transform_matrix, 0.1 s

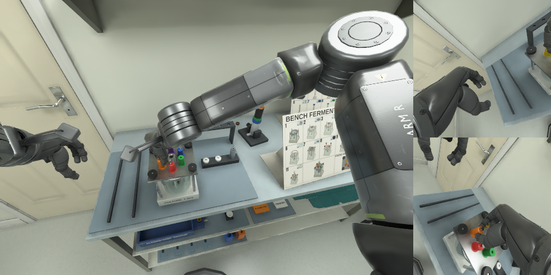R 430 48 1014, 3 2 -100, 86 50 3, 5, tips 15 32 124, 16 59 126, 7 45 63, -10 42 56, -22 42 51. L 416 254 1055, 0 0 -100, -100 -8 0, 40, tips 15 -19 124, 24 -74 126, 6 -74 125, -10 -40 66, -21 -39 59. Base. Head -13 41. Camera 89 -16 1404, 71 -16 -68, -22 -98 1
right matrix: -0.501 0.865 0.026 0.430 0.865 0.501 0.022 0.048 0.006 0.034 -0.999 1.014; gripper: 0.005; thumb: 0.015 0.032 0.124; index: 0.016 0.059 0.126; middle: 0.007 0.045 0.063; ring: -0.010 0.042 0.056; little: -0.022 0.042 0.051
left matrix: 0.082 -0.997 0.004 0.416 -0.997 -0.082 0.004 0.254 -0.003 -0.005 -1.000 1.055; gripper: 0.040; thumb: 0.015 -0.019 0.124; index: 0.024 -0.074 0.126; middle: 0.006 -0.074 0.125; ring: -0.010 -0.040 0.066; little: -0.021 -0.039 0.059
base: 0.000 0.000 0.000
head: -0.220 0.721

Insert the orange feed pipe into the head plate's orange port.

right matrix: -0.501 0.865 0.028 0.430 0.865 0.501 0.024 0.048 0.007 0.036 -0.999 1.008; gripper: 0.000; thumb: 0.017 0.048 0.119; index: 0.018 0.044 0.121; middle: 0.007 0.044 0.064; ring: -0.011 0.042 0.057; little: -0.021 0.041 0.051
left matrix: 0.081 -0.997 0.005 0.415 -0.997 -0.081 0.004 0.254 -0.004 -0.005 -1.000 1.055
head: -0.217 0.721
